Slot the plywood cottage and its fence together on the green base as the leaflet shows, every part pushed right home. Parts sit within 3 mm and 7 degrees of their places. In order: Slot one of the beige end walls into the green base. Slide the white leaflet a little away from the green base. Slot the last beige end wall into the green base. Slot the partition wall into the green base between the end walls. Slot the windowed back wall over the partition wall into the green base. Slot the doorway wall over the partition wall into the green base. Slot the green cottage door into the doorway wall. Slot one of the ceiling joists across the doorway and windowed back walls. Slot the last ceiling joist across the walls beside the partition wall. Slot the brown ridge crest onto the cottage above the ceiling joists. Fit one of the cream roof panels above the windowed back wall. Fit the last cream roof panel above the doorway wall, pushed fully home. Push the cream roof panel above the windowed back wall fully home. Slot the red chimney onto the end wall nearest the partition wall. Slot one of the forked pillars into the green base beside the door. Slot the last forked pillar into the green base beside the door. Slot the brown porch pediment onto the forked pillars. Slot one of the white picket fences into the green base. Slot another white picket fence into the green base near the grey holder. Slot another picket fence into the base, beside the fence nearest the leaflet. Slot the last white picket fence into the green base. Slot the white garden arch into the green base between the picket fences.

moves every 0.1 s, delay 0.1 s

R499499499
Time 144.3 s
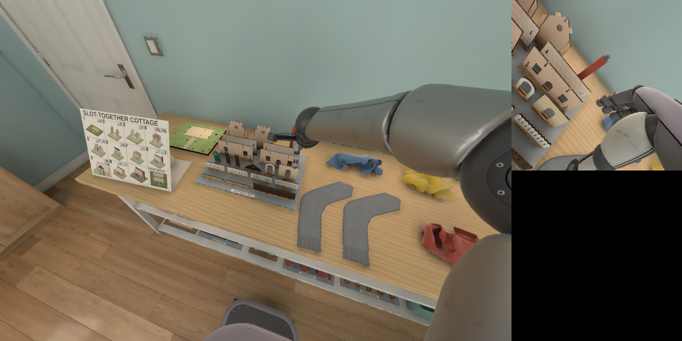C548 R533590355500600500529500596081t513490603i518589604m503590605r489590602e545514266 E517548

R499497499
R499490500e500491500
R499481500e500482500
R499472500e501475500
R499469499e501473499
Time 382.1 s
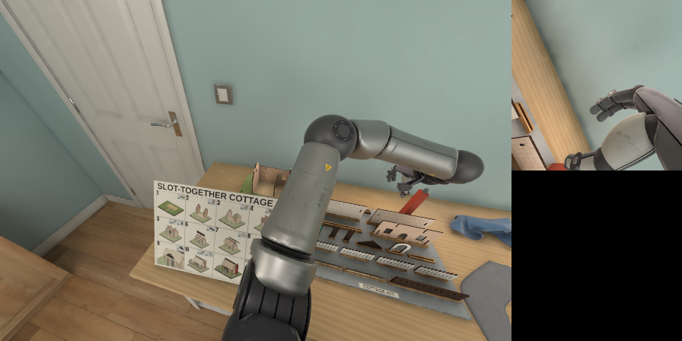C540 R615595347523597505506493600049t513508605i520569605m505570605r491534556e533536321 E425540

R531520474496514499500t500511500i500488500m500488500
R531525474495513499500t500510500i500495500m500490500
R529529476496512499500t500503500i500495500m500495500
R524531480497508499500t500503500i500497500m500497500
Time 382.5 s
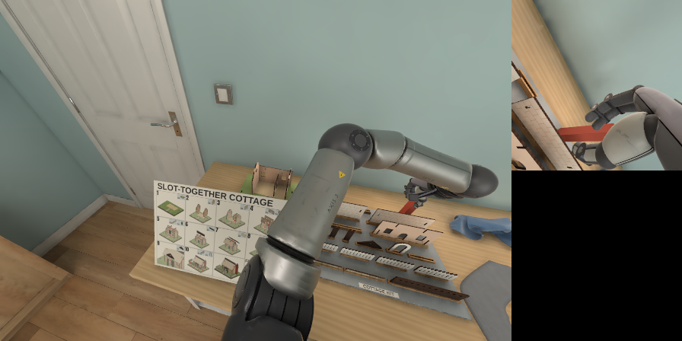C540 R626602339524597497521498598024t513521605i520558605m505557605r491534556e540539319 E425540

R518531484t500502499r500500499
R512529488t501509498i500495499m500496499r500500498
R507526491t500502500i500499500m500499500r501500500
R503522495t500506499i500497499m500497499r500500499
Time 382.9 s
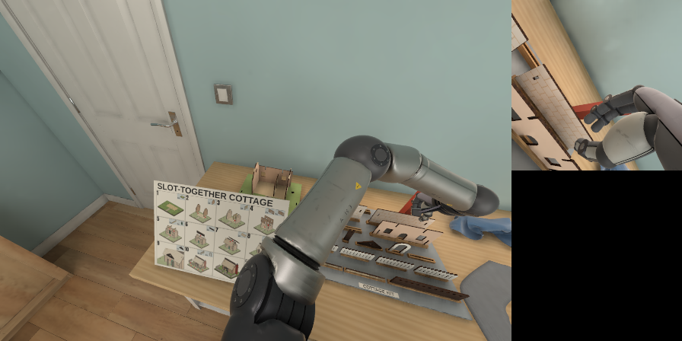C540 R632613334524597494526500596015t513526604i520553605m505554605r491534555e548544316 E425540

R501517497t499497501i500502501m500501501r500500501
R500510499i500501500
hold
Rm500501500
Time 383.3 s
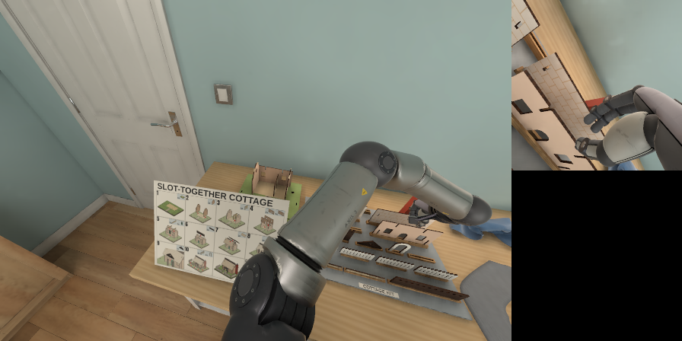C540 R633619333524597494526500596016t512525604i520554605m505554605r491534555e551546314 E425540

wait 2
R498506499
R498512499
R498518499
R499519499t500505500i500497500m500496500
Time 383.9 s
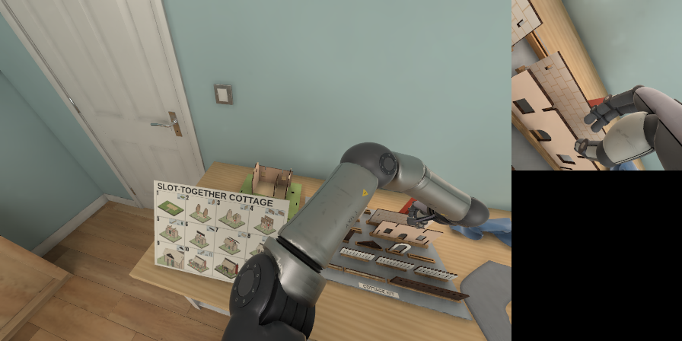C540 R633621333524597494526500596018t512524605i520554605m505554605r491534556e552547314 E425540

R499517499i500496500m500495500
R499512499t500506500m500495500
Rt500505500i500496500m500495500
R499502499t500505500i500496500m500495500
